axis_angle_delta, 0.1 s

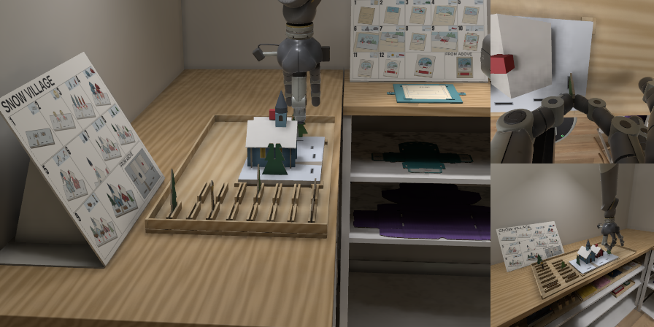R 525 -194 88, -1 -11 -99, -6 -99 11, 0, tips 0 -10 175, 30 95 176, 0 9 177, -30 94 176. Base. Camera 524 1552 531, 7 -95 -31, -100 -7 -2

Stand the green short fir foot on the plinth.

position: 0.0 0.0 -0.1; rotation: -0.20 -0.84 -0.51 0.3; thumb: 0.0 2.6 -1.5; index: 0.0 0.0 0.0; middle: 0.0 -4.2 -2.7; ring: 0.0 0.0 0.0
base: 0.0 0.0 0.0
